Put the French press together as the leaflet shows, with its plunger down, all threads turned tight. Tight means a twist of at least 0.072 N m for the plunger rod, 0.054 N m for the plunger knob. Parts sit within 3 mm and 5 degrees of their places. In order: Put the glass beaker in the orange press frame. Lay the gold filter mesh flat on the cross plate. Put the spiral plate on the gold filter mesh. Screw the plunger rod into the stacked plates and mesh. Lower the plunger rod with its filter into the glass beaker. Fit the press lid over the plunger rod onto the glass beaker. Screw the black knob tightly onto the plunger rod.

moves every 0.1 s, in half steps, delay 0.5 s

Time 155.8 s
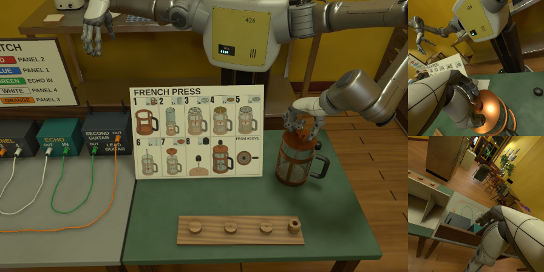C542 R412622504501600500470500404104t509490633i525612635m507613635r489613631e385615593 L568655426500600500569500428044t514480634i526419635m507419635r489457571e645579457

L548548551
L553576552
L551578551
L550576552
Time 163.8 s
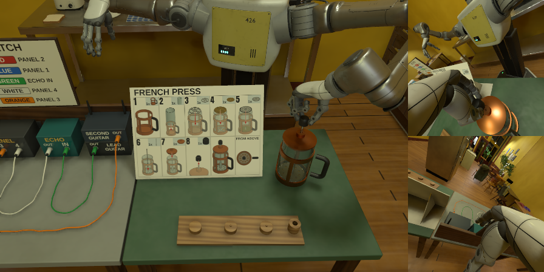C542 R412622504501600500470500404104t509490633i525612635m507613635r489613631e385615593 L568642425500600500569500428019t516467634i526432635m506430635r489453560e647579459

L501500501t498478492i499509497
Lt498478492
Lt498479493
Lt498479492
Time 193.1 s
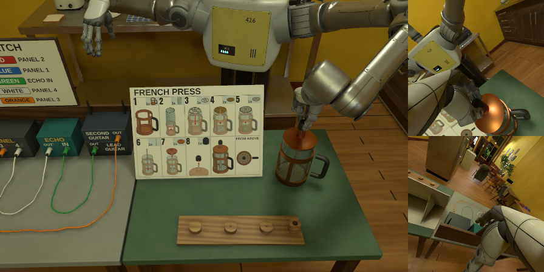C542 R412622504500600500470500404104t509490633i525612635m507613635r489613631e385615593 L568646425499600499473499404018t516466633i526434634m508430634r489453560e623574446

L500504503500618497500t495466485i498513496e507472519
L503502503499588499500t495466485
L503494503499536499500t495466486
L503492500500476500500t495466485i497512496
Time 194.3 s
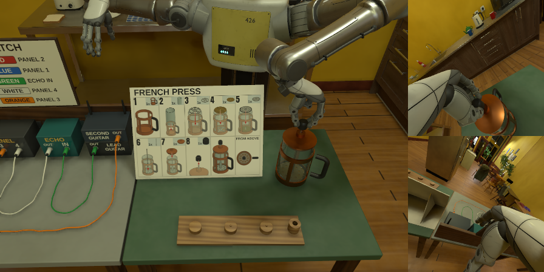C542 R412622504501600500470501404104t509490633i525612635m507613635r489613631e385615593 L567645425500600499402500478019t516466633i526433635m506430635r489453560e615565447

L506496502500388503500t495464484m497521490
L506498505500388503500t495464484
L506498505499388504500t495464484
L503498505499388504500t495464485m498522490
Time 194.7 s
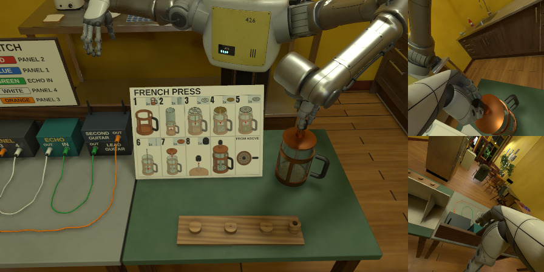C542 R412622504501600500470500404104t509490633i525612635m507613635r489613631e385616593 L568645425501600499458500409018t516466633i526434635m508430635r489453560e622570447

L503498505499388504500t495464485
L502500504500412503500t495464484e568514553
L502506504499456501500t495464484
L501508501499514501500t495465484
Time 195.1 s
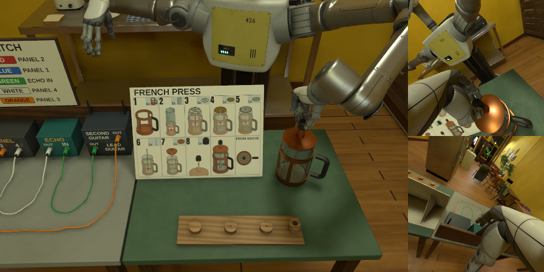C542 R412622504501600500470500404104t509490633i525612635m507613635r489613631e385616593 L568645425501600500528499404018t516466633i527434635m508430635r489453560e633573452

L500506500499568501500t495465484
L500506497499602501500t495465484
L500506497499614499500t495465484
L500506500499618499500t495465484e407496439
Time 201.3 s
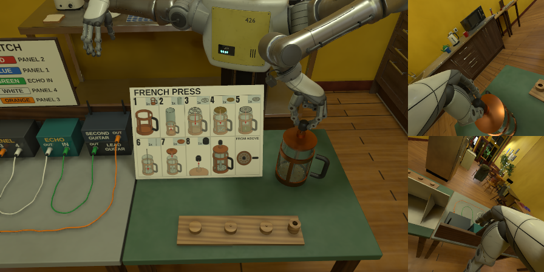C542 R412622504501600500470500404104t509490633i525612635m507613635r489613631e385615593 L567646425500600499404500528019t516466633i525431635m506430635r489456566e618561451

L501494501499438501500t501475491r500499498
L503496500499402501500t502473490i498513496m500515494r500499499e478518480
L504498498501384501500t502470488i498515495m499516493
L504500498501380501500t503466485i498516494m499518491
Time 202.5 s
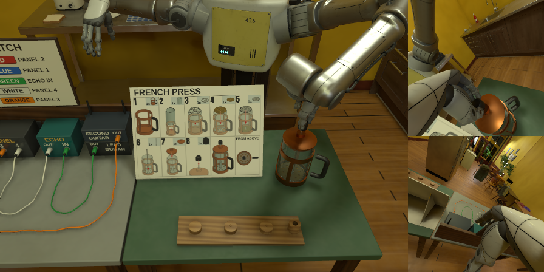C542 R412622504501600500470500404104t509490633i525612635m507613635r489613631e385616593 L568645425501600499466499406019t516466634i525432635m506431635r489454560e621570447

L503496505497378503500t502465484e596516572
L502498504499386504500t502465484
L502502504499428504500t502465485
L501508501497480503500t502465485
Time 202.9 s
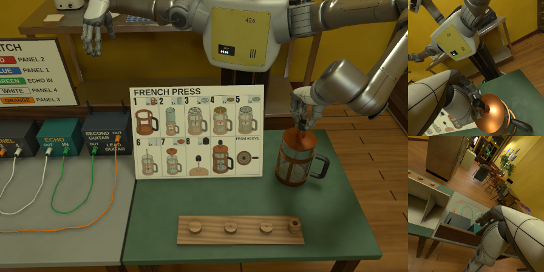C542 R412622504501600500470501404104t509490633i525612635m507613635r489613631e385616593 L568645425501600500540499408019t516466634i525432635m506431635r489454560e633572452

L499508499499536501500t502465485
L500506500500580500500t501469487i498515495m500517493
L500506497500602500500t502465485i498517494m500518492
L501508499499606499500t502465484
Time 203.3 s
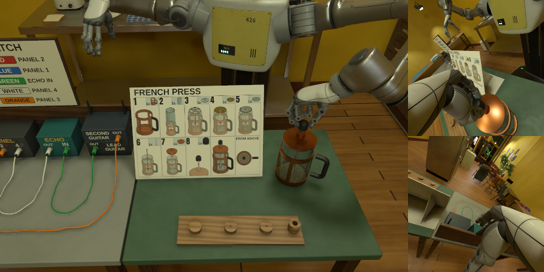C542 R412622504501600500470500404104t509490633i525612635m507613635r489613631e385615593 L568646425501600500594499467019t516466634i525432635m506431635r489454560e652575466

L500508500499606499500t502465485e417500437
L501506501500606497500t502465485e413496444
L500506500500606497500t502465485
L500506500500608497500t502465485e420486464
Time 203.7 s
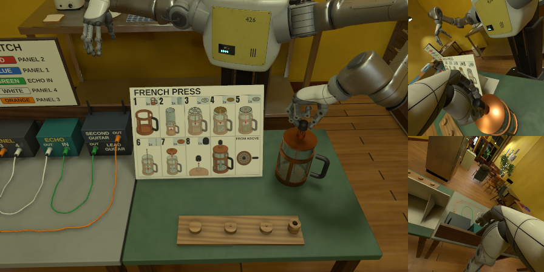C542 R412622504500600500470500404104t509490633i525612635m507613635r489613631e385615593 L568646425499600499573500431019t516466634i526432635m507431635r489454560e646577459

L501508501500608497500t502465485
L500506503500606497500t502465485
L500506503499606499500t502465485e450482487
L501508501499604499500t502465485
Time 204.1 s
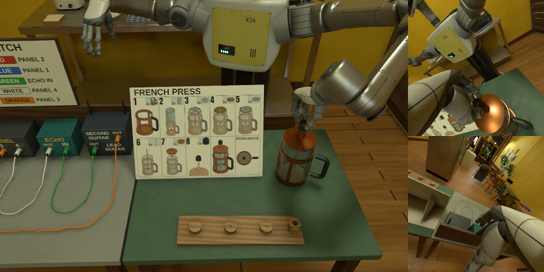C542 R412622504500600500470500404104t509490633i525612635m507613635r489613631e385615593 L568646425499600499515500401019t516466634i527432635m507431635r489454560e635576451

L501510501499598499500t502465485e465466504
L501514501499592499500t502465484e471464509
L501514501500588497500t502465484e485472511
L503514500500586497500t504465484e499486510
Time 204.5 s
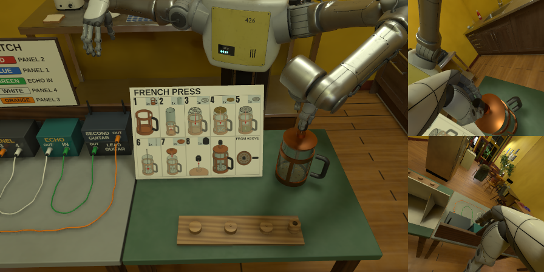C542 R412622504501600500470500404104t509490633i525612635m507613635r489613631e385615593 L568646425499600500443499418019t516466634i527432635m507431635r489454560e621574445

L503516500500582500500t504465484e509490511
L504514501500572500500t504465484
L504514501500546500500t504465484
Lt504465484
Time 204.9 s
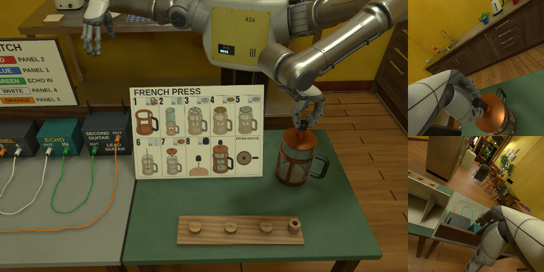C542 R412622504501600500470500404104t509490633i525612635m507613635r489613631e385615593 L567646425500600499402500479018t516466633i527432635m507431634r489454560e615565447

Lt504465484
Lt504465484
Lt504465484
Lt504465484
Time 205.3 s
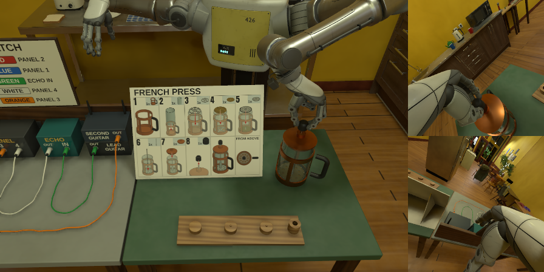C542 R412622504501600500470500404104t509490633i525612635m507613635r489613631e385615593 L567646425500600499403500526018t516466633i527432635m507431634r489454560e618563450

Lt504465484
Lt504465484
Lt504465484
Lt504465484
Lt503473490i497512496m499514495
L503508503t501490498i499504499m500505499
L503500503t500501500i501500500m501500500
Li501500500m501500500
Li500499500m500499500
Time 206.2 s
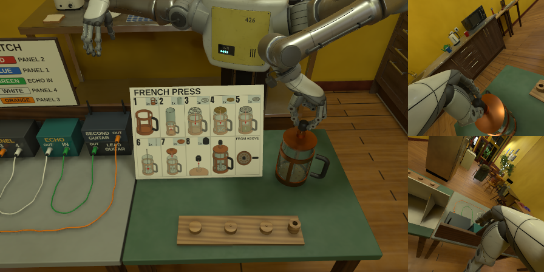C542 R412622504501600500470500404104t509490633i525612635m507613635r489613631e385615593 L567646425500600499404500527018t516466633i526432635m507431635r489454560e618562450

L503502503500502500500t500500499
Lt500502500i499497500m500497500
Lt500503500i500495500m500496500
Lt500503500
Li500498500m500499500r500501503
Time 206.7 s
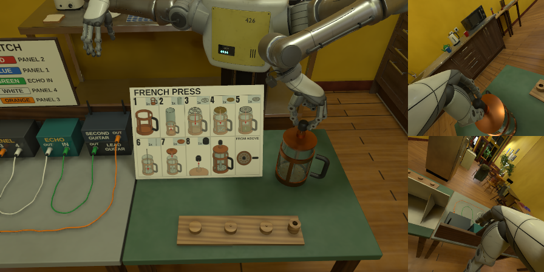C542 R412622504501600500470501404104t509490633i525612635m507613635r489613631e385615593 L567646425500600499404500528023t515469634i527431635m507429635r489454560e618562450

Lt500502500i499500500r500501506
L501498501t500501501r500501506
Li499500500r500501506
Lr500501505
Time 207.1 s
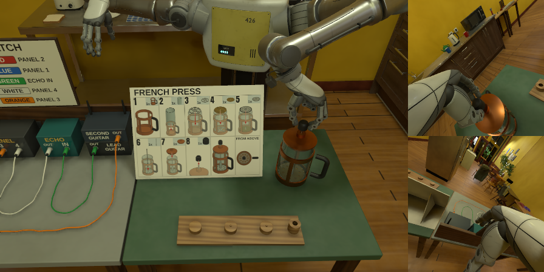C542 R412622504501600500470500404104t509490633i525612635m507613635r489613631e385615593 L567646425500600499404500528029t515471633i527426635m507425635r489454560e618562450

Lr500501504
L503488503t499504500i500496500m500496500
L503466503t499507500i500492500m500492500
L502446510t498510500i500489500m500490500r500500501
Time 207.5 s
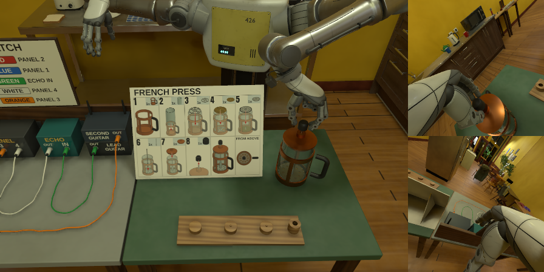C542 R412622504501600500470500404104t509490633i525612635m507613635r489613631e385615593 L567646425500600499404500528031t515473634i526426635m507426635r489455566e618562450

L500434521t498511499i500489500m500489500e504466525
L495434536e494450534
L492442549t499504500e491452535
L489454554e493466526
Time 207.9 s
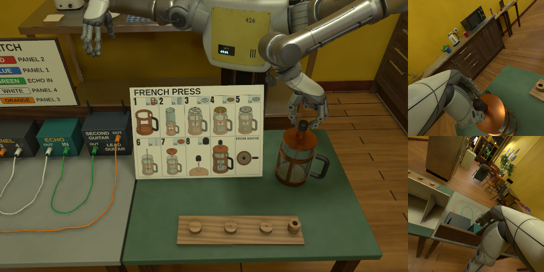C542 R412622504501600500470501404104t509490633i525612635m507613635r489613631e385615593 L567643425500600499404500528038t514476634i526422635m507422635r489456571e619561451

L492464551e493472520
L495472541e490468523
L496476534e489470525
L496482526e492482515
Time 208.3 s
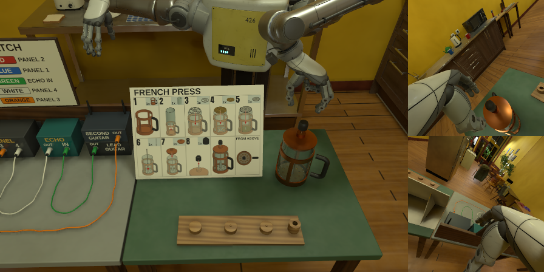C542 R412622504501600500470501404104t509490633i525612635m507613635r489613631e385615593 L566631430500600499404500528058t513486633i526412635m507412635r489456571e620555456

Le496494504
L503498503
hold
hold
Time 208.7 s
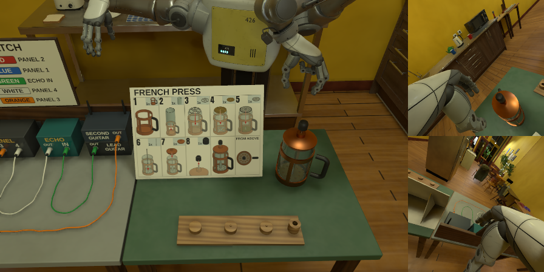C542 R412622504501600500470501404104t509490633i525612635m507613635r489613631e385615593 L564624440500600499404500528059t512487634i526411635m507411635r489456571e618547462

hold
hold
hold
hold
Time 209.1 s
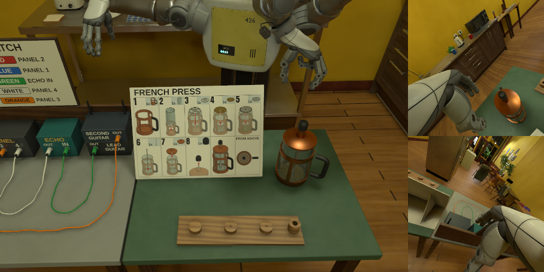C542 R412622504501600500470501404104t509490633i525612635m507613635r489613631e385615593 L564623442500600499404500528059t512487634i526411635m507411635r489456571e618545464

hold
hold
hold
hold
hold
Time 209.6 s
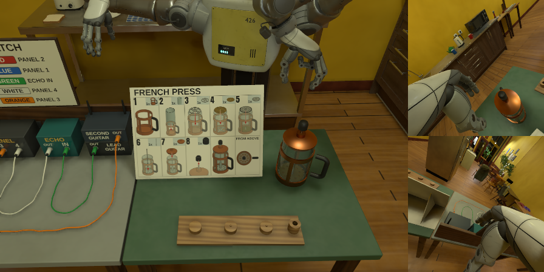C542 R412622504501600500470500404104t509490633i525612635m507613635r489613631e385615593 L564623442500600499404500528059t512487634i526411635m507411635r489456571e618545464

hold
hold
hold
hold
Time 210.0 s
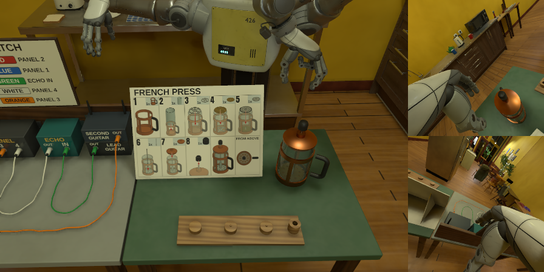C542 R412622504501600500470500404104t509490633i525612635m507613635r489613631e385615593 L564623442500600499404500528059t512487634i526411635m507411635r489456571e618545464

hold
hold
hold
hold
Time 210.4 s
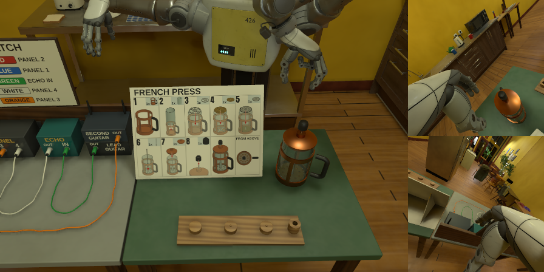C542 R412622504501600500470500404104t509490633i525612635m507613635r489613631e385615593 L564623442500600499404500528059t512487634i526411635m507411635r489456571e618545464

done
